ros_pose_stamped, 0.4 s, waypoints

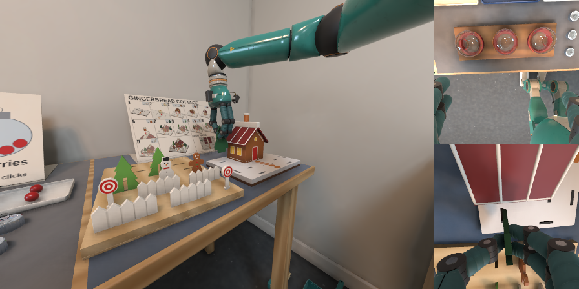R 550 -329 117, -9 -1 -100, -100 -5 9, 0, tips 0 -7 145, 12 8 146, -12 9 146. L 355 323 296, 0 0 -100, 0 -100 0, 126, tips 0 75 145, 12 -74 147, -12 -74 147. Base. Head -34 10. Camera 167 -53 166, 81 -55 -18, -56 -83 0
right_pose: {position: {x: 0.5502, y: -0.3287, z: 0.1166}, orientation: {x: 0.724, y: -0.689, z: -0.027, w: 0.034}}
right_gripper: {position: 0.0000}
right_thumb: {thumb_x: 0.0000, thumb_y: -0.0075, thumb_z: 0.1448}
right_index: {index_x: 0.0115, index_y: 0.0085, index_z: 0.1461}
right_middle: {middle_x: -0.0115, middle_y: 0.0088, middle_z: 0.1462}
left_pose: {position: {x: 0.3551, y: 0.3227, z: 0.2964}, orientation: {x: 1.000, y: 0.000, z: 0.000, w: 0.000}}
left_gripper: {position: 0.1261}
left_thumb: {thumb_x: 0.0000, thumb_y: 0.0751, thumb_z: 0.1454}
left_index: {index_x: 0.0115, index_y: -0.0741, index_z: 0.1465}
left_middle: {middle_x: -0.0115, middle_y: -0.0741, middle_z: 0.1465}
base: {forward: 0.0000, left: 0.0000, turn_left: 0.000}
head: {pan: -0.598, tilt: 0.177}

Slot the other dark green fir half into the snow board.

right_pose: {position: {x: 0.5507, y: -0.3340, z: 0.0913}, orientation: {x: 0.726, y: -0.686, z: -0.026, w: 0.035}}
right_gripper: {position: 0.0002}
right_thumb: {thumb_x: 0.0000, thumb_y: 0.0200, thumb_z: 0.1282}
right_index: {index_x: 0.0115, index_y: -0.0122, index_z: 0.1347}
right_middle: {middle_x: -0.0115, middle_y: -0.0133, middle_z: 0.1354}
left_pose: {position: {x: 0.3551, y: 0.3230, z: 0.2963}, orientation: {x: 1.000, y: 0.000, z: 0.000, w: 0.000}}
base: {forward: 0.0002, left: 0.0001, turn_left: 0.000}
head: {pan: -0.600, tilt: 0.179}
